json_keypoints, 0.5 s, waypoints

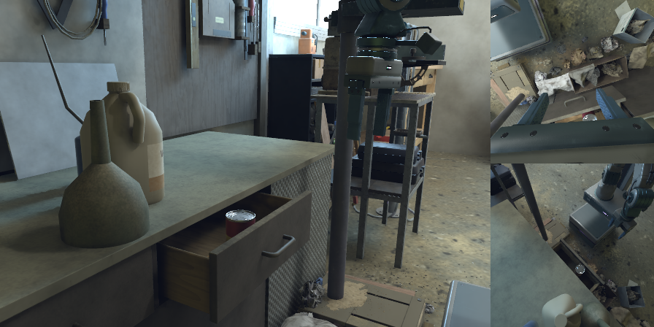R 387 303 329, 3 3 -100, 23 97 3, 80. Camera 210 1006 434, 50 -83 -23, -86 -52 1
{"arm": {"points": [383.1, 300.1, 448.8, 375.7, 254.6, 327.2, 398.7, 352.1, 330.7]}}

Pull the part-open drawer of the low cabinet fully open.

{"arm": {"points": [422.5, 286.3, 393.9, 410.6, 258.9, 270.7, 457.2, 326.3, 278.6]}}
